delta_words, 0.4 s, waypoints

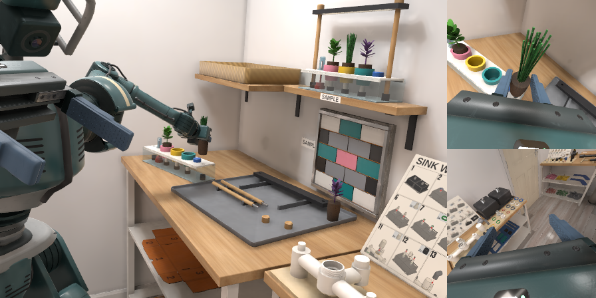R -120 93 356, 86 40 -32, -35 0 -94, 110. L -60 347 1579, 29 42 86, 95 0 -32, 38. Base. Camera 517, 1 24 97, 100 -5 0

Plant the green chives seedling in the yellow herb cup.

R right 0 L left 105 down 4 away 127 ccw 13 close 3 B500500500
